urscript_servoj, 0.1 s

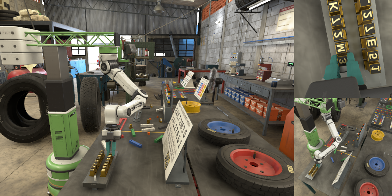R joints 27 56 80 83 -50 -75 -17, 471 -561 65, 0 -34 -94, -100 -1 0, 17. Torso joints 501. Base. Camera 703 -1382 588, -5 97 -25, 100 5 1
servoj([0.4735, 0.9804, 1.4004, 1.4404, -0.8660, -1.3018, -0.2891])
rq_move(208)
set_torso([0.501])
set_base([0.000, 0.000, 0.0000])

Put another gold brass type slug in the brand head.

rq_move(167)
set_base([0.000, 0.000, 0.0001])
